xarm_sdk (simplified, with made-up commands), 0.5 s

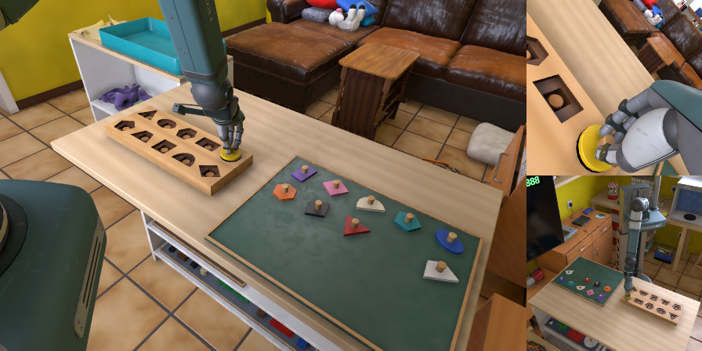R 564 -289 64, 0 0 -100, 85 -52 0, 8, tips 16 36 125, 24 60 125, 6 59 125. Base. Camera -134 -208 559, 74 -18 -64, -20 -98 5
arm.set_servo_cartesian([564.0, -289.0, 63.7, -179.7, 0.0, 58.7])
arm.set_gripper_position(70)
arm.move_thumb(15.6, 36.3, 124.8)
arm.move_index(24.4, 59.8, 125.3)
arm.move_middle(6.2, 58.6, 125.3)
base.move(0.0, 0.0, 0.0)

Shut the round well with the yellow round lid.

arm.set_servo_cartesian([564.2, -289.1, 49.8, -179.8, 0.1, 58.6])
arm.set_gripper_position(0)
arm.move_thumb(15.2, 42.4, 122.8)
arm.move_index(23.2, 57.1, 124.7)
arm.move_middle(6.1, 55.1, 123.7)
base.move(0.2, 0.0, 0.0)
